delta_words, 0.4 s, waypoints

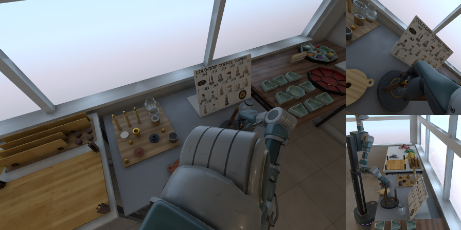R 334 636 406, 0 100 0, -32 0 95, 8, tips 14 29 125, 17 58 126, 7 45 70, -10 42 62, -22 40 56. Base. Head -61 53. Camera 804, 0 80 60, 100 0 0

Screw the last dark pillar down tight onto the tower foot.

R up 1 tipaway 0 open 7t499495500i502505500m500500499l500500500 B500500500 E501500
